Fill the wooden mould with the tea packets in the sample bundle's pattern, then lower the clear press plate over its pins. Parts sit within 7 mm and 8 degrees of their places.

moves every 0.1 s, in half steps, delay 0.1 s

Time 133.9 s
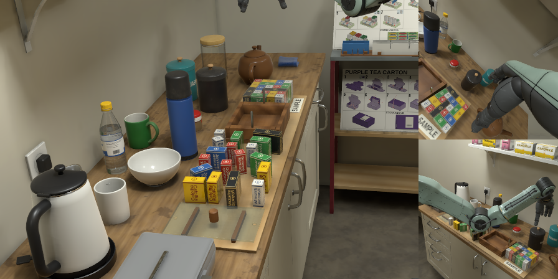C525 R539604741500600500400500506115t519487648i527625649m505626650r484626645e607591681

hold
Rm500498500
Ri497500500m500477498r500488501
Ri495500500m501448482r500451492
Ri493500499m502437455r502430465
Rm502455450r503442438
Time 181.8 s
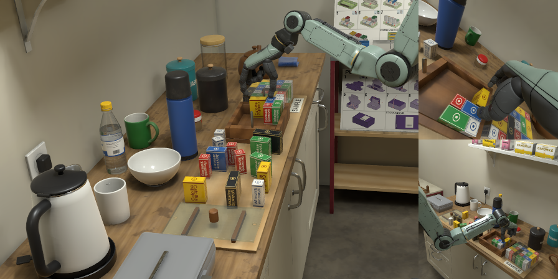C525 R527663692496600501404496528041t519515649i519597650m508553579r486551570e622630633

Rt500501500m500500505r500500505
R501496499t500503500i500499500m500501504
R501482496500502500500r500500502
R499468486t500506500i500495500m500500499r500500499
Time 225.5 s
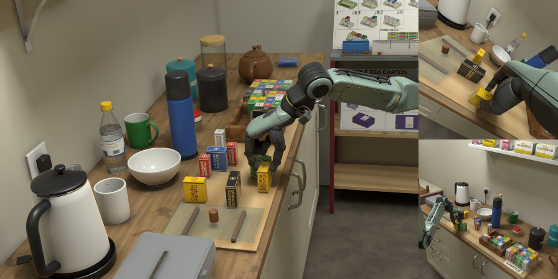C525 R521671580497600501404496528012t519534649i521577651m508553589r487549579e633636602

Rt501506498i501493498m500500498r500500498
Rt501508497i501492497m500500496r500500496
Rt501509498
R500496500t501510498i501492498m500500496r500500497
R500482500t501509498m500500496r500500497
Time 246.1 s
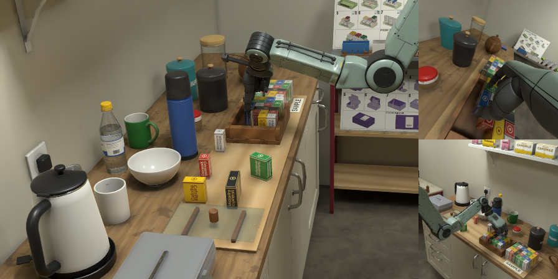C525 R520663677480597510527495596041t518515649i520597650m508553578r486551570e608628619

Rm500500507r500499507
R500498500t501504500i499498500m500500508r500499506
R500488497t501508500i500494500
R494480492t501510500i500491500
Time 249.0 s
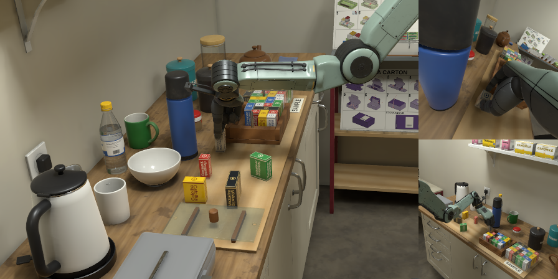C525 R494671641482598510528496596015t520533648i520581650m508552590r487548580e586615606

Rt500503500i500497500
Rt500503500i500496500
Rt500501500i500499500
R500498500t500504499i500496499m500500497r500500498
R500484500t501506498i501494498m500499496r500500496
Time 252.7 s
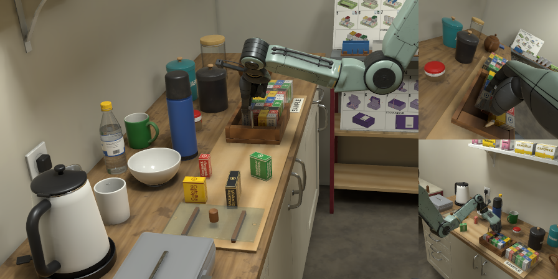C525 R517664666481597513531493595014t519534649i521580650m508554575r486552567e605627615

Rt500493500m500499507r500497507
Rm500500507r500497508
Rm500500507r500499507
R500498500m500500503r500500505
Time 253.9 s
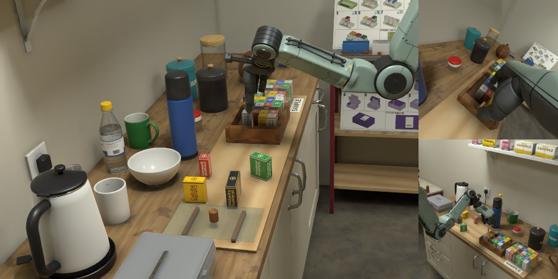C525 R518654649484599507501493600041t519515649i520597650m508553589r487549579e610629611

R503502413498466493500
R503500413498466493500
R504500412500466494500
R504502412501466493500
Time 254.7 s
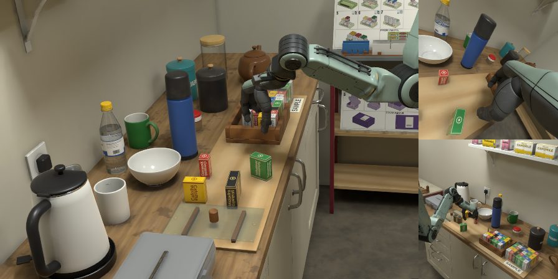C525 R520654610492600502450494586042t519514649i520597650m508553590r487549579e620633602

R502522429501466493500
R502542450501470496500
R500544476500478497500
R500536494500484497500
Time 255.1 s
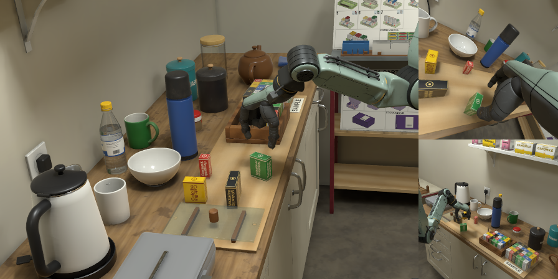C525 R521660596496600503431495572042t519514649i520597650m508553590r487549579e623634599

R500520500
hold
hold
hold
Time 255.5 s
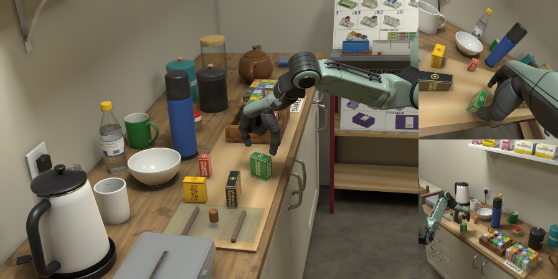C525 R521664595497600503427496568042t519514649i520597650m508553590r487549579e626634600

R500512503
R500524503
R500530503
R500528500t500502500i500498500
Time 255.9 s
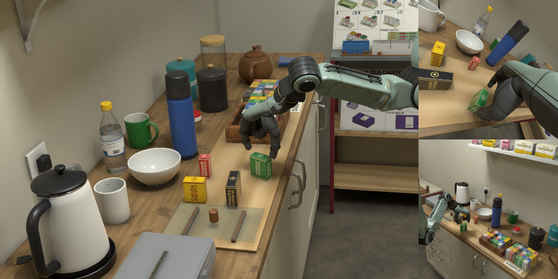C525 R521667596497600503427496568042t519514649i520597650m508553590r487549579e626634600

R500518500t500505500i500495500
R500508500t500505500
Rt500505500i500495500
Rt500504500i500494500
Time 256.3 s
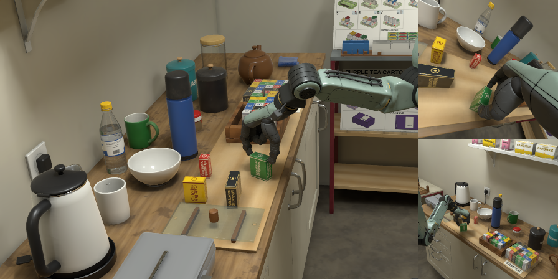C525 R521671596497600503427496568035t519519649i520593650m508553590r487549579e627635601

Rt500499500i500494500
R500500500t500502500i500497499
Rt501507500i501494499m500500497r500500497
Rt501509499i501494499m500500496
R500498500t501510499i501493499r500500496
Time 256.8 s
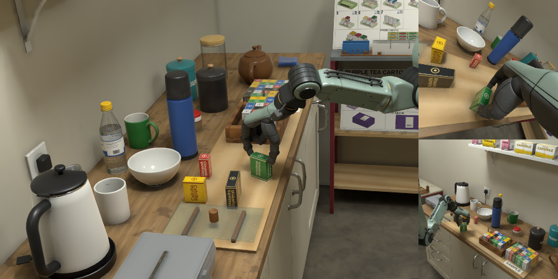C525 R521671596497600503427496568033t519520649i520590650m508553588r487549578e628635601

R500484500i501492499m500500496r500500497
R500464500500498500500i500492499m500500496r500500497
R499438501500494500500m500500496r500500497
R500418503500490500500m500500496r500501497
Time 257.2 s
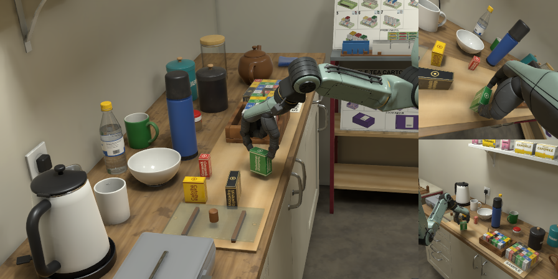C525 R521665596497600503426496567032t519520649i520590650m508553583r487549574e627635601

R500406506500488500500
R501406511500486500500m500500497r500501497
R497424536501484499500m500500497r500501497
R496448561500484497500
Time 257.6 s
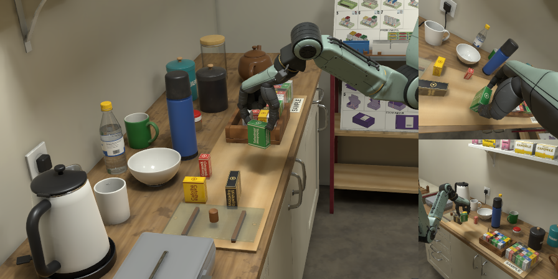C525 R520645598496600502420495560032t519520649i519590650m508553578r487550570e622633600

R494474584499486499500t500508499m500501498r500501498
R493492597500486500500
R495500601500486500500
R495500601501486501500
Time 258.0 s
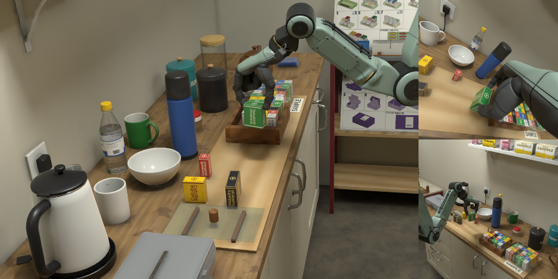C525 R519640617497600502413496550032t519520649i519590650m508554576r487551567e620633606

R495500601501486501500
R495498601501484501500
R493498599501484501500
R495502598500486500500
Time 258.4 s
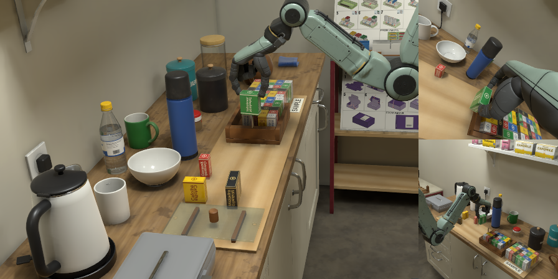C525 R518640639496600502408496539032t519520649i519590650m508554576r487551567e619633614

R496512591500488500500
R496524575501488501500
R498532544501490501500
R501534514501494501500
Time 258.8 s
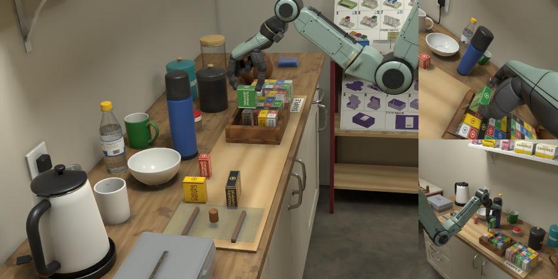C525 R517644658496600501404496529032t519520649i519590650m508554576r487551567e617631622

R500522500
R500506497
hold
hold
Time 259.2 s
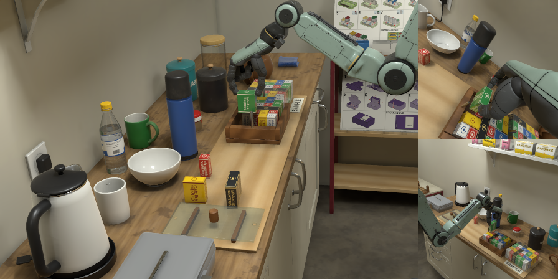C525 R517648658496600501404496527032t519520649i519590650m508554576r487551567e619631622

R500506500499500499500
R501512499
R501520499
R501528499499498501500
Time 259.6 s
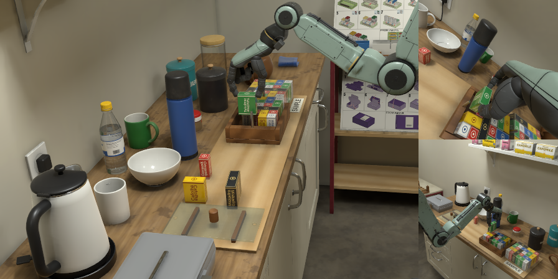C525 R517650658497600501404496527032t519520649i519590650m508554576r487551567e619632622

R501532501
R503532506
R503532503
R503532500
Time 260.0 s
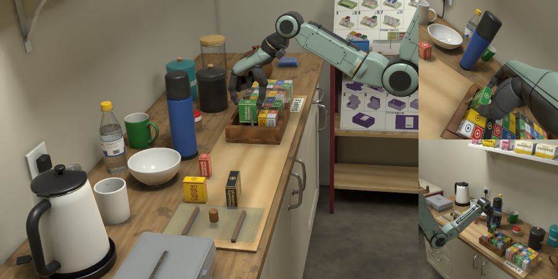C525 R517657659496600500404496527032t519520649i519590650m508554576r487551567e622633621

R501526499
R501518499t499506499i501494499
R501512499t500502500i501498500
R501508499t501500500i500501500
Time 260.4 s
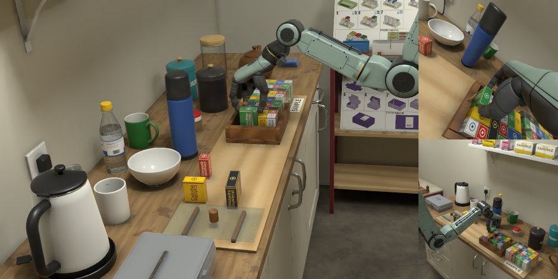C525 R517662659496600500404496527033t518520649i519590650m508554576r487551567e624633620

Rt501499500
Rt500499500
R500500500t500499500i500501500
Rt500497500i500503500
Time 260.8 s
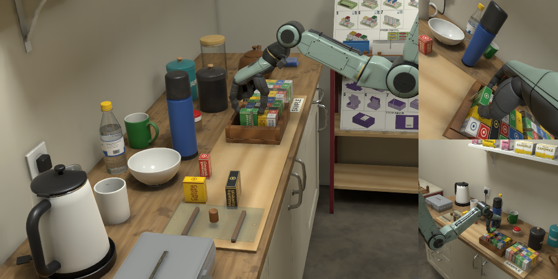C525 R518663659496600500404496527035t519518649i519591650m508554576r487551567e624633620

Rt500494500i500507500m500499504r500499503
Rt500493500i500508500m500500507r500497507
Ri500505500m500500507r500497508
Rt500498500m500500507r500499507
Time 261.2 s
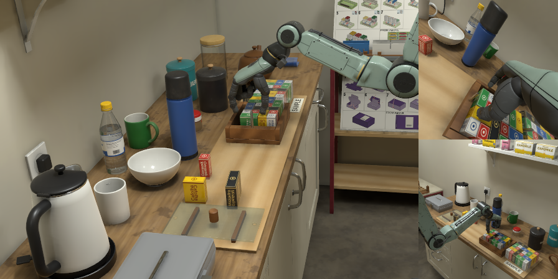C525 R518663659496600500404496527045t519512649i519599650m508553581r487549572e624633620

R500496500t500504500i500498500m500499507r500500506
R500482500t500508500i500494500
R500462500t500511500i500491500
R499436499t500511500i500490500
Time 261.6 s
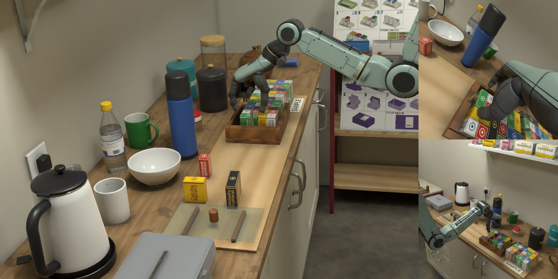C525 R518660659496600500404496527038t519517649i519595650m508552589r487548580e624633620

R496414499t500510500
R491402495t501502499i501496499m500500499r500500499
R487398491t500498500i500498500m500500501r500500501
R478398485500502497500t500501500i500496500m500500501r500500501
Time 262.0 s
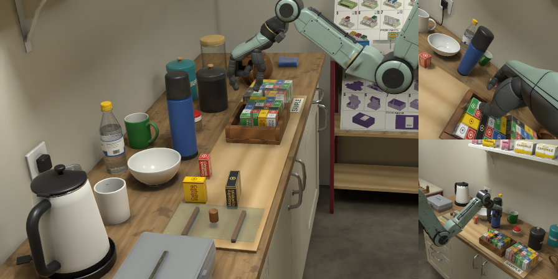C525 R516641658495600500404495527025t520526648i520587650m508552589r487548579e617631623

R469402480t500500501i499500500r500500501
R455414470t500506499i500495499m500500498r500500498
R440432459t500502500i500498500m500501500r500500499
R429460444t500503499i500498500
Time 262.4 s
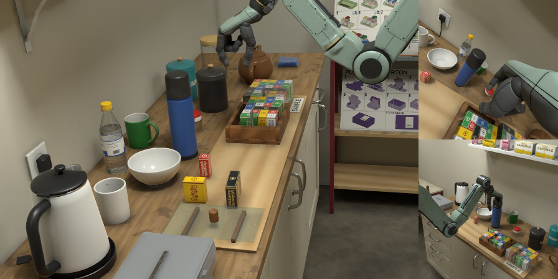C525 R508621652496600500404496528021t520528648i520584649m508552589r487548579e602624626

R426484433t500505499i500495499m500500498r500500498
R430496423501500501500t500499500i500500501m500500501r500500501
R439498415t500502500i500497500m500500499r500500499
R450500409t500497501i500502501m500500502r500500501
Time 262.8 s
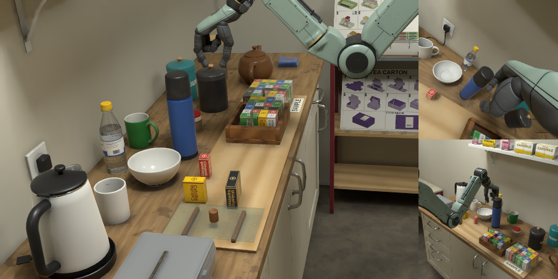C525 R492618637497600501404497527018t520530648i520583650m508552589r487548579e590617621

R462500403i500501500r500500501
R470502399
R477510401
R486534411
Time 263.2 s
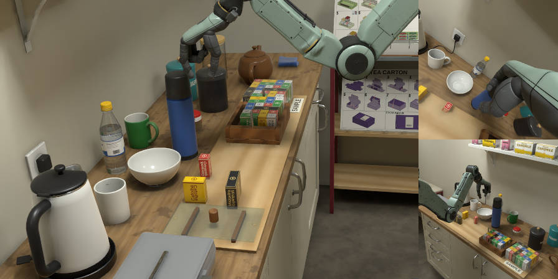C525 R484618615497600501404497528020t520529649i520584650m508552590r487548580e585614610

R491558427
R495582458
R498596487
R501604501
